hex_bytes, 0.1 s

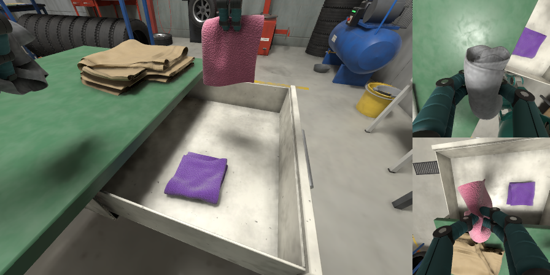R 52 46 391, 6 98 17, -30 18 -94, 1, tips 0 -13 145, 12 5 147, -12 6 147. L -259 63 191, -3 100 0, 100 3 -6, 14, tips 0 20 146, 12 -11 147, -12 -11 147. Base. Head 0 43. Camera 1038, 0 68 73, 100 0 0

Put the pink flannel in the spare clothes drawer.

7D47BF86282F811800FFF800800800800800800800800800800800800800800800FFF800800800800800800800800800800800800800800
